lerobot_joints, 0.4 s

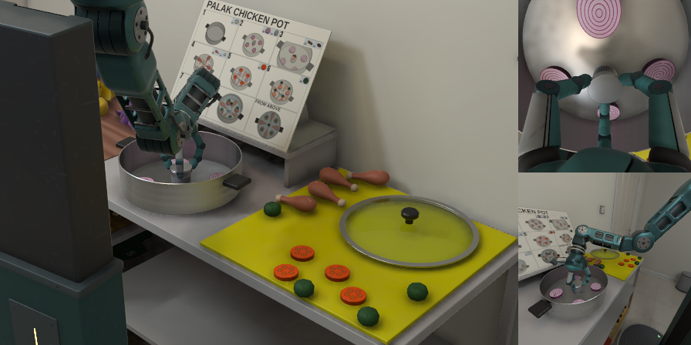R joints -16 28 71 39 -90 103, 507 198 54, 0 0 -100, 11 -99 0, 48, tips 0 -31 151, 29 17 152, -28 16 152. Torso joints 781. Base. Camera -947 -932 978, 76 47 -46, 53 -85 1
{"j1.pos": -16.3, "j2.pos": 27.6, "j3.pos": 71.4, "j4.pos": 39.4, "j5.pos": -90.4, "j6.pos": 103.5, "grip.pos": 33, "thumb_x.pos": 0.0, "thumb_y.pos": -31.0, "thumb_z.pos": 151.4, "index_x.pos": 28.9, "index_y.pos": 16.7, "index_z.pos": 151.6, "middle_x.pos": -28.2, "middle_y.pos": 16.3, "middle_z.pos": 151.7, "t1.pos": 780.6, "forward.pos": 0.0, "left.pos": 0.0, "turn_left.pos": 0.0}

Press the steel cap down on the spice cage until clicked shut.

{"j1.pos": -16.3, "j2.pos": 27.5, "j3.pos": 71.1, "j4.pos": 39.4, "j5.pos": -90.1, "j6.pos": 103.3, "grip.pos": 37, "thumb_x.pos": 0.0, "thumb_y.pos": -35.2, "thumb_z.pos": 152.0, "index_x.pos": 31.3, "index_y.pos": 18.5, "index_z.pos": 152.0, "middle_x.pos": -30.6, "middle_y.pos": 18.1, "middle_z.pos": 152.2, "t1.pos": 780.6, "forward.pos": 0.0, "left.pos": 0.0, "turn_left.pos": 0.0}
